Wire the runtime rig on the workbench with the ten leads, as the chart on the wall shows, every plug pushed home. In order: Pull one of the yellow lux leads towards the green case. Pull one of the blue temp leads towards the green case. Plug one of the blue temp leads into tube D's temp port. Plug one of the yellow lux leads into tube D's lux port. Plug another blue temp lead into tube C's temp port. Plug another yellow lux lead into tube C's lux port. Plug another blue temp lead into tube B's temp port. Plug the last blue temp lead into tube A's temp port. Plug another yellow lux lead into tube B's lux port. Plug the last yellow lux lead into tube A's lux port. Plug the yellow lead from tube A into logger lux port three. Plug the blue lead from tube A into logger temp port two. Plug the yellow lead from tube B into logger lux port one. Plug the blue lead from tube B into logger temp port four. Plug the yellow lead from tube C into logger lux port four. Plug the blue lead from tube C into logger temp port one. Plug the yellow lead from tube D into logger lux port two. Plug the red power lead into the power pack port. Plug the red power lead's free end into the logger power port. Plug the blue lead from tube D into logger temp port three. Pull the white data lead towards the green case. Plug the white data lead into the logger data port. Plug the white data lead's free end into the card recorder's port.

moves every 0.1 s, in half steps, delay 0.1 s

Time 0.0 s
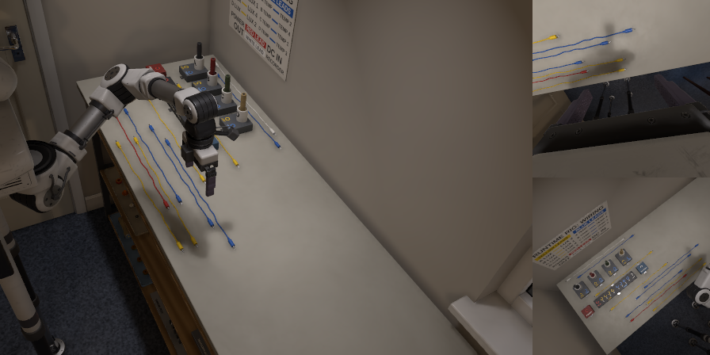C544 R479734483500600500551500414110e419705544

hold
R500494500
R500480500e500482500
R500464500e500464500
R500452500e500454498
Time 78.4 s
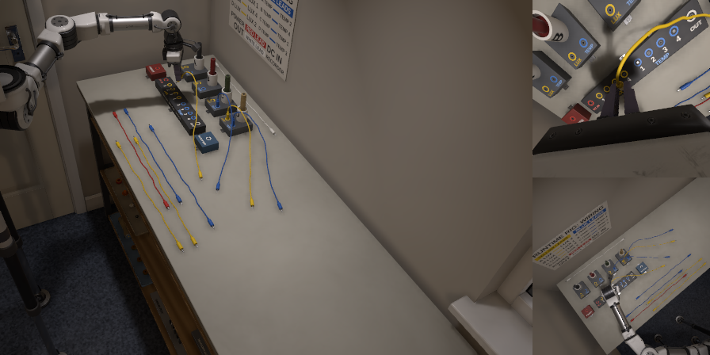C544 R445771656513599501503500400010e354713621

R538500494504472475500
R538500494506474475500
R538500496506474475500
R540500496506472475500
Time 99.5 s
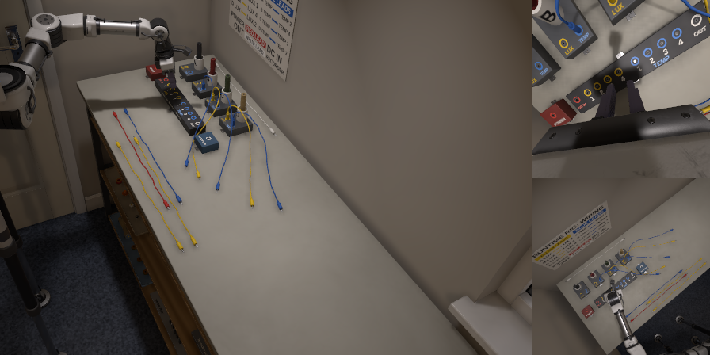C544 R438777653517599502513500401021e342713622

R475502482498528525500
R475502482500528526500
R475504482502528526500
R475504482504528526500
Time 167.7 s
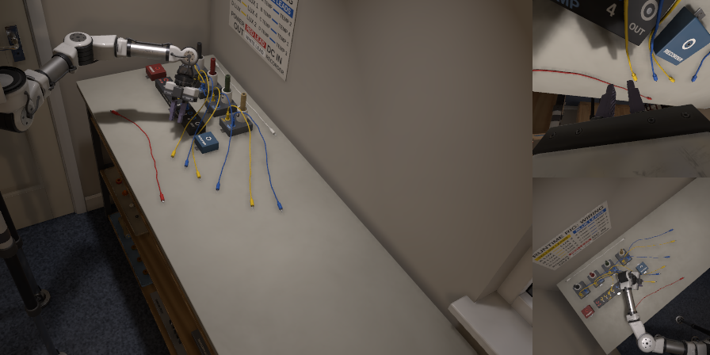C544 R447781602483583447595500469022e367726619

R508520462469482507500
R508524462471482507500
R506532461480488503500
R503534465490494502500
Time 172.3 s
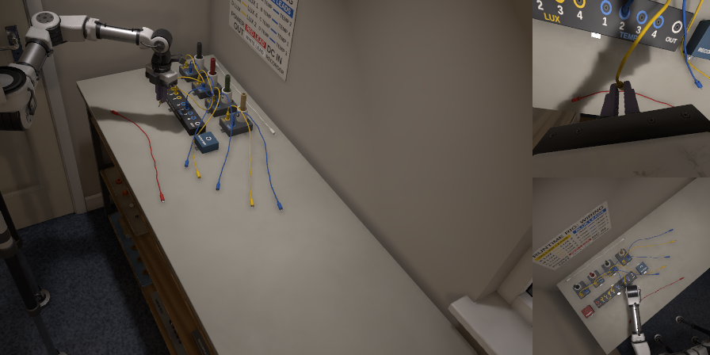C544 R431774624498600498580500440011e343711621

R481502558525518478500
R481502560525518478500
R481502562525518478500
R481504562523518476500
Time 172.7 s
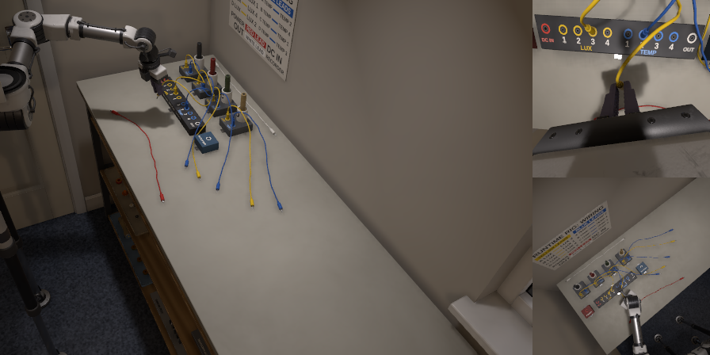C544 R427774637515598515571500430011e330711620

R482504566523518476500e429526489
R484504569520518475500e437528487
R485504575520518475500e441538487
R488506583520518473500e445550486
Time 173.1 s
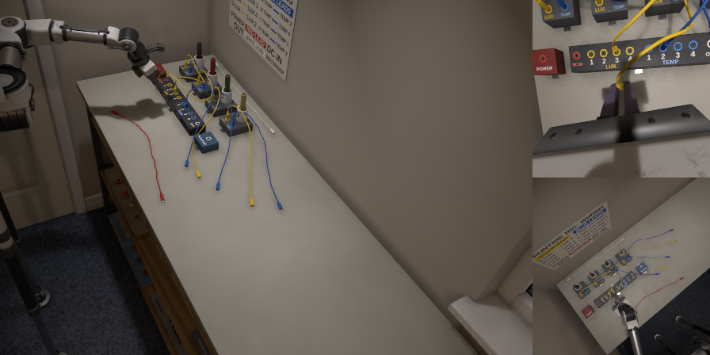C544 R424775651535590527560500420011e315716618

R500508591518518473500e466554491
R514510593516516475500e494552499
R534518576510510486500
R548526549503502495500
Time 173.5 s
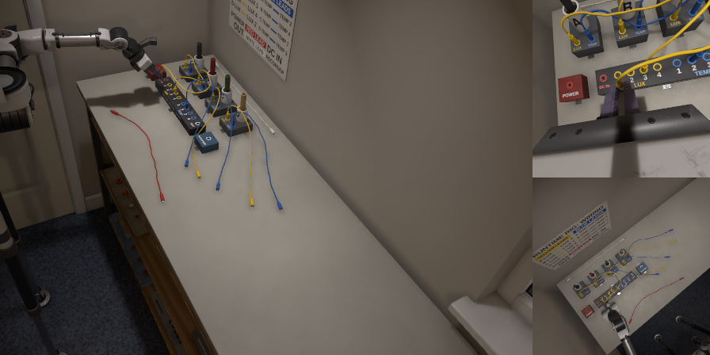C544 R425778671554578531550500413011e308727617

R538528524
R518526509
R504514501
R502504500
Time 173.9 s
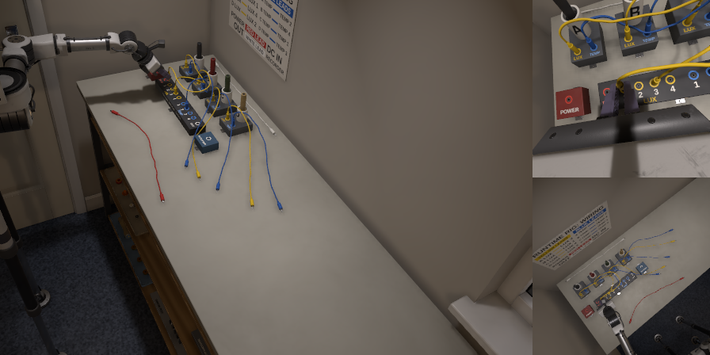C544 R431783676555577532550500413011e316733619

hold
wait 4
R502508500
R502514500
R500514500
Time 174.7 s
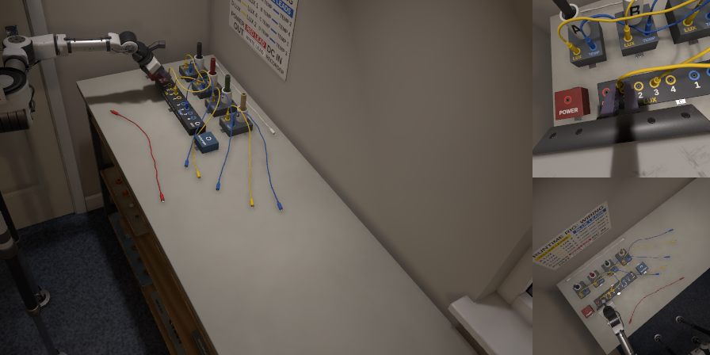C544 R431784676555577532550500413011e317733619

R500510500
R500508500
R500508500
R500508500
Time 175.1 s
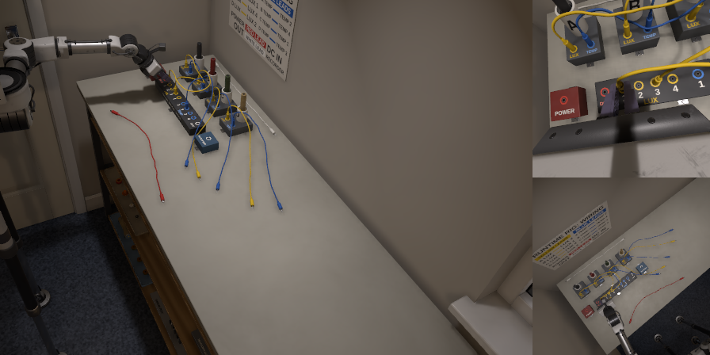C544 R432786676555577532550500413011e317735619

R500508500
hold
hold
hold
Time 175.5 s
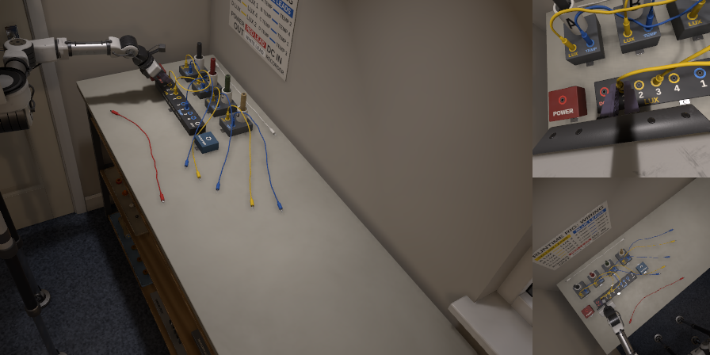C544 R432787676555577532550500413011e317736619

R500514500e502502500
R500524500e502502500
R500528500498500500500
R500530498
hold
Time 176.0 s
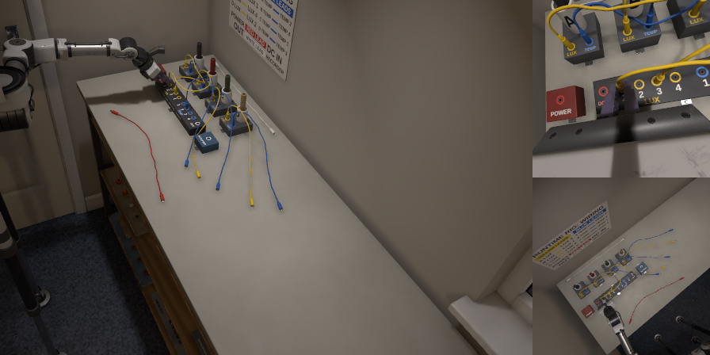C544 R431789676556576532550500413011e317736619

hold
R500514500
R500508500
R500504500
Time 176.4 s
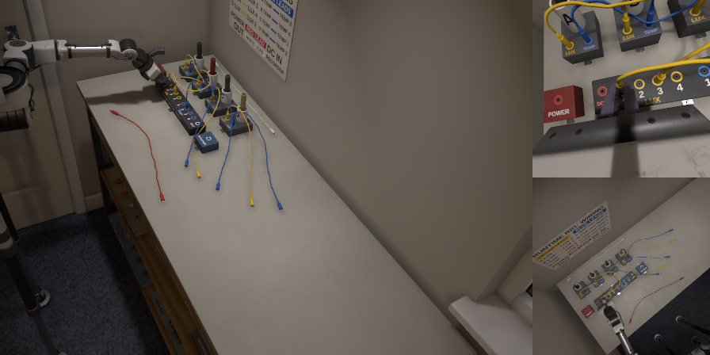C544 R432790676556576532550500413011e316737619

R500500500
hold
hold
R500500500500500500511
hold
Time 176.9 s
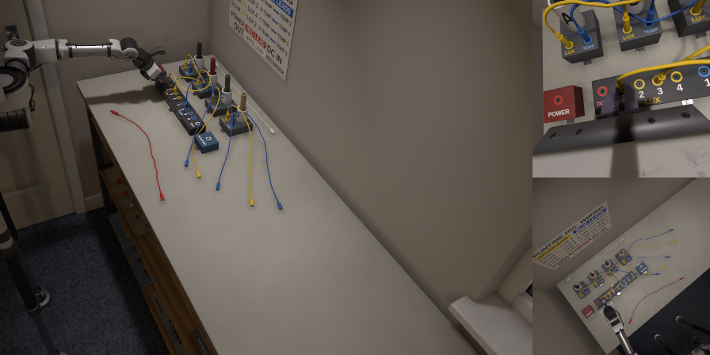C544 R432790676555577532550500413011e317736619

hold
hold
hold
hold
R487482492
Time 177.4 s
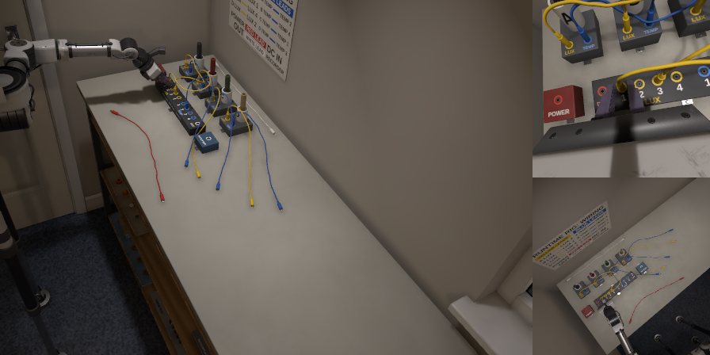C544 R432790676555577532550500413022e317736619

R471462482
R453442471498500502500e449462486
R449436457497498505500e445452482
R474454433492492511500e476444491
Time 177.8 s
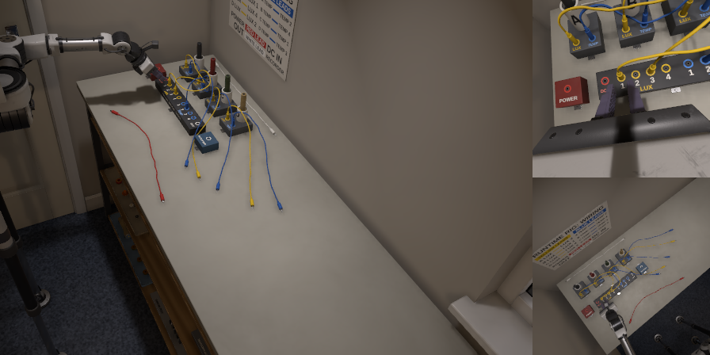C544 R424780671554578531550500414022e310732617

R505478414485484521500
R525490413482480527500
R530496420480480527500
R530498429480480525500e575456517
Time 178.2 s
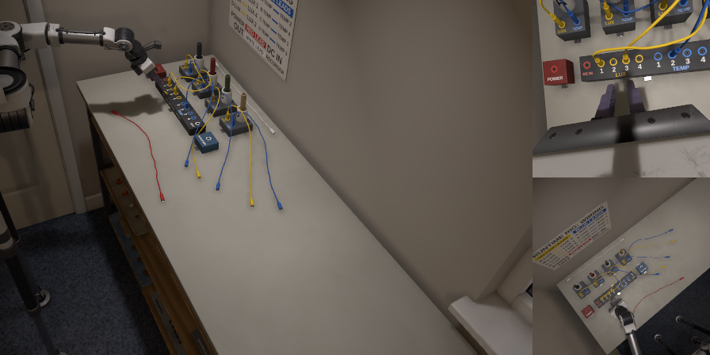C544 R425775654538588529560500420022e312720618

R528498435477478524500
R529498439477478524500
R528500443477480524500
R526500445475480522500
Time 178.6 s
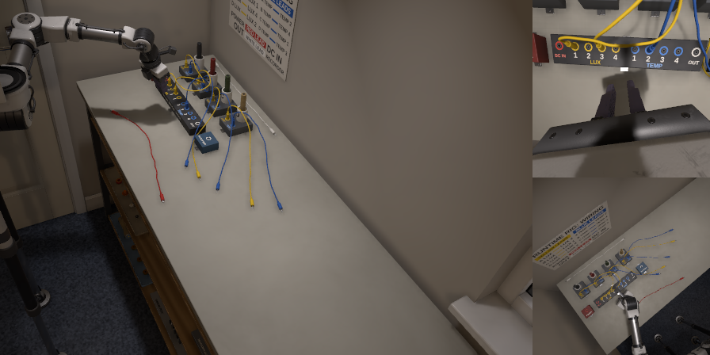C544 R431775640517597518572500431022e328713621

R526498447475480520500e569490502
R526498447475480520500
R527500449474478518500
R527502449472478516500
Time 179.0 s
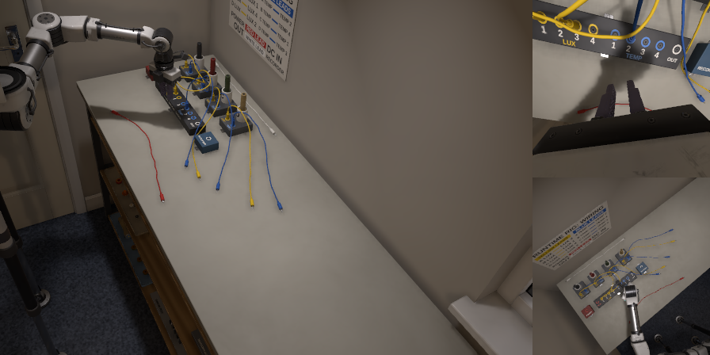C544 R436774628500600501582500443022e344711621

R527500449472480516500
R525500450472480514500e556514495
R525502450470480515500e550518494
R525504450470478513500e546524495
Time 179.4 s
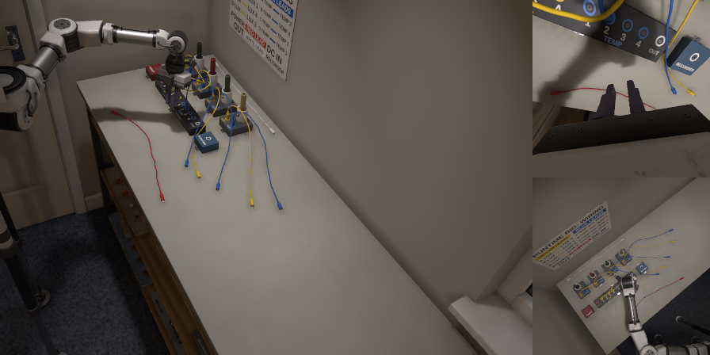C544 R442775617490597479590500457022e356715621

R529504449471478510500
R529504449471480509500
R528506445469480509500
R528510443469480509500
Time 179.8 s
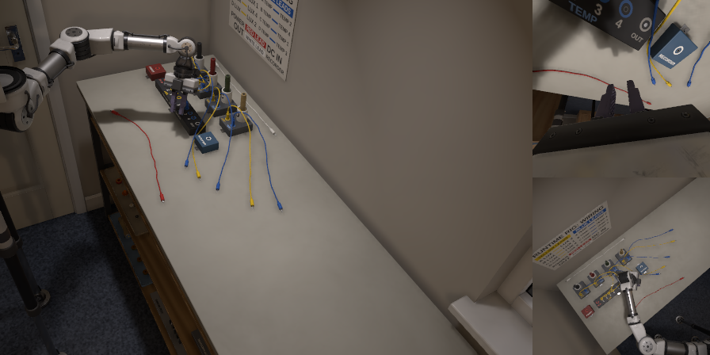C544 R448775606487589456596500472022e365721619

R530510443469478507500e520536497
R531514439468478505500e516542496
R532520434468480503500e507550495
R533534426470480501500e507556495
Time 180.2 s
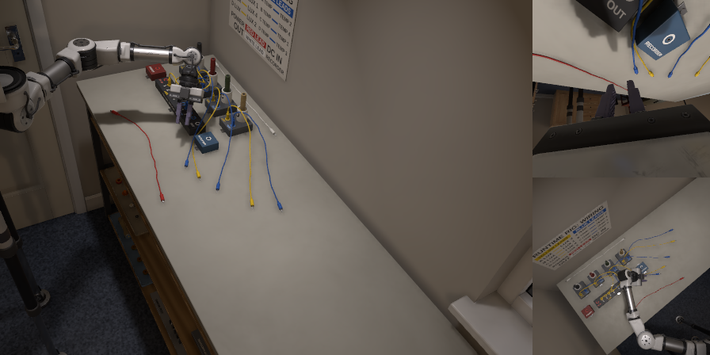C544 R454778593491575435599500487022e369729618

R533546424474484502500e507558491
R523550442484490500500e507550491
R513548464e505534493
R504530485
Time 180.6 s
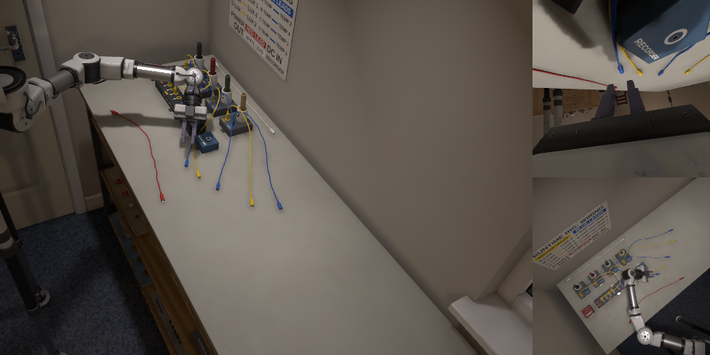C544 R460788579498564423600500497022e371741616

hold
R500500500
hold
R500500500
hold
R500508488
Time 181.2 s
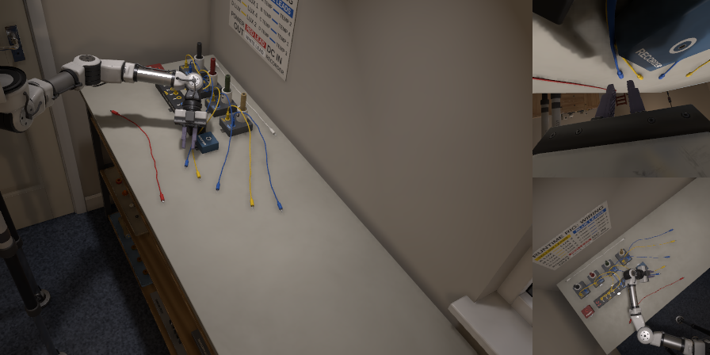C544 R460790578498564423600500497022e371743616

R498522464500502500500
R499530454
R498532460
R498528474
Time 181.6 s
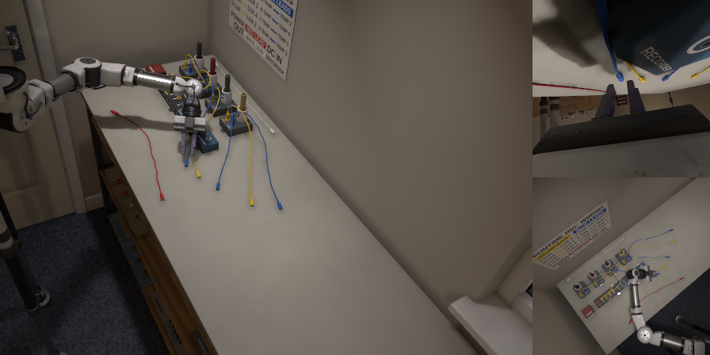C544 R460794571497564423600500496022e372746615

R500522484
R501514494
R500506498
hold
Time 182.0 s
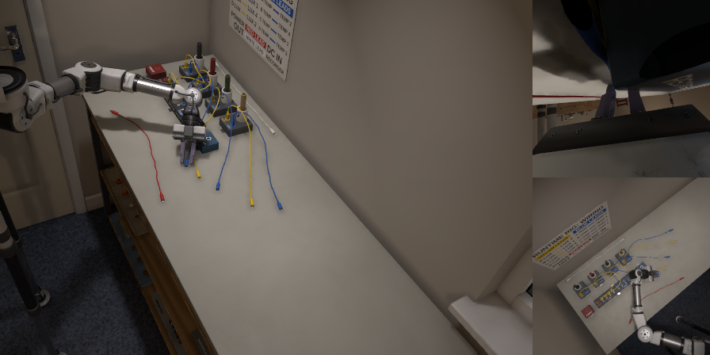C544 R460799567497564423600500497022e372749615

hold
R500504500500500500479
hold
hold
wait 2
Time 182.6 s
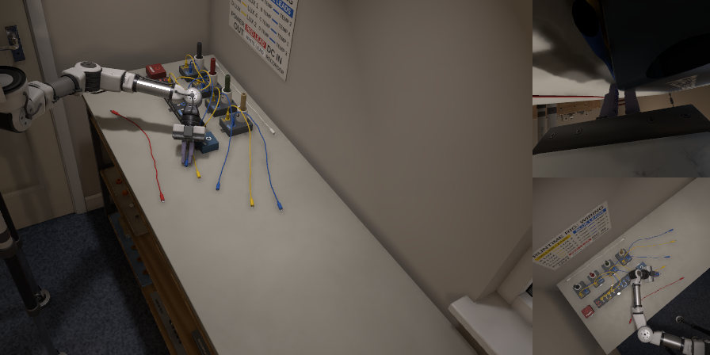C544 R460799567497564423600500497011e371749615

hold
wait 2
R500482502e501478506
R501458504504502499500e499466508
R497438509514508500500e505450507
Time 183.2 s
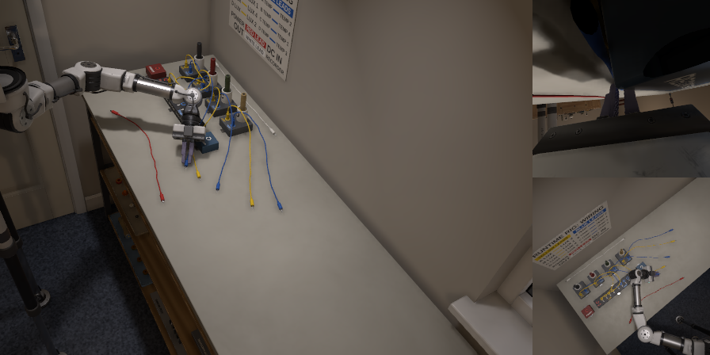C544 R460798567497564423600500496011e372747615

R494434513524516498500e515432506
R495442519530520497500
R493454521532522497500
R492462528530520495500
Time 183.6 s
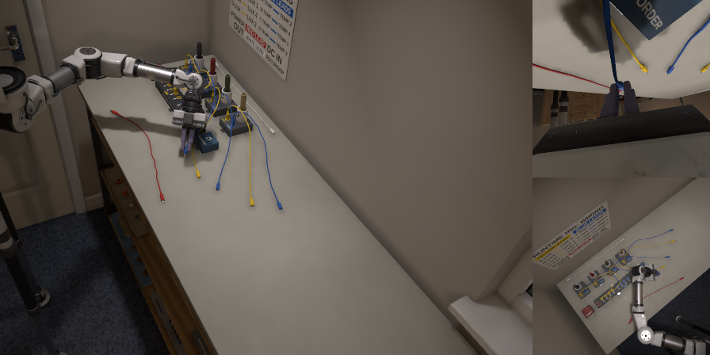C544 R459785570491575435599500486011e374734616

R490468530529520493500
R488476530529520491500
R489480532531520491500
R489484534531520491500
